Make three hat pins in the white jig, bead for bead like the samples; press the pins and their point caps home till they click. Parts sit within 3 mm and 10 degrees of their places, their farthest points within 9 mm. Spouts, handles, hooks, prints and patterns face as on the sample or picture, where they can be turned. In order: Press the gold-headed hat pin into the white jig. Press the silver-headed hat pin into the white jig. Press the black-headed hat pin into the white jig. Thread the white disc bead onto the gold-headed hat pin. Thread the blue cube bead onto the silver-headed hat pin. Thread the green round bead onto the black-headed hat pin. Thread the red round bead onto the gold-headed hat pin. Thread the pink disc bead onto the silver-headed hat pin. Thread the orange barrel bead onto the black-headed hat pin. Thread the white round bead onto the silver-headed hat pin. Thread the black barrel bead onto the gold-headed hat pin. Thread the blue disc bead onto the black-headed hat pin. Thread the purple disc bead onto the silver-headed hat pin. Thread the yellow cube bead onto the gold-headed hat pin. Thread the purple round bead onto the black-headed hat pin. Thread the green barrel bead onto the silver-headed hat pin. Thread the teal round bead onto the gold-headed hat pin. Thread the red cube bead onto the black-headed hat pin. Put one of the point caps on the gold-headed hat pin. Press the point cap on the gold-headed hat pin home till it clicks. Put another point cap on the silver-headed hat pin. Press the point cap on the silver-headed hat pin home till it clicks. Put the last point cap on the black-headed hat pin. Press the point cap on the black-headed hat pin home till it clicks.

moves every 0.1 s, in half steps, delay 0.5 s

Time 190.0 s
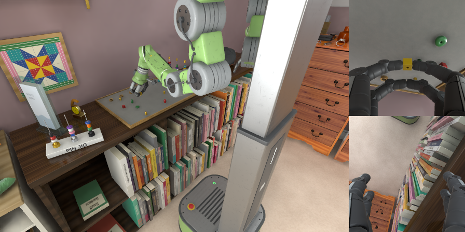C533 R617614557500600500407500536126t518426647i518574647m482574647r482426647e594569486 L441618493466593517457501409010t518513630i518487630m482493630r482506630e505572420

L436470408500516500500
L433468409500518500500
L433470409497518501500
L434470408497518501500
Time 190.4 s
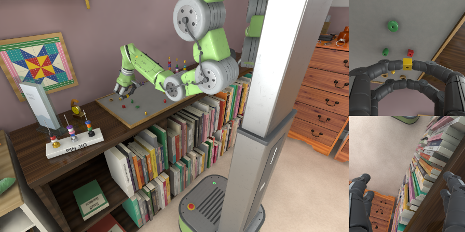C533 R617614558500600500407500536126t518426647i518574647m482574647r482426647e594569486 L428612475469593521446501416010t518513630i518488631m482494629r482506629e504572413

L436470408500518500500
L436470408500516500500
L436468408499516502500
L436470408499518502500
